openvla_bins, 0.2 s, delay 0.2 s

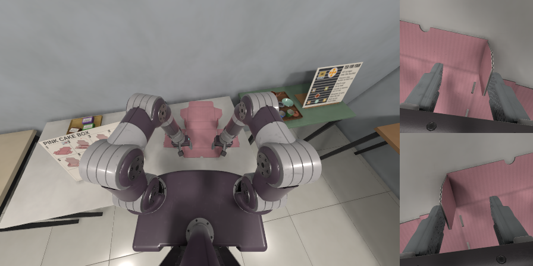R 117 92 843, -17 46 87, -99 -9 -14, 62. L -90 91 842, 18 46 87, -98 8 16, 62. Base. Head 0 60. Camera 865, 0 -50 -86

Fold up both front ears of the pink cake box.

119 137 145 129 127 128 88 137 137 145 129 130 127 86 128 128 128 128 128
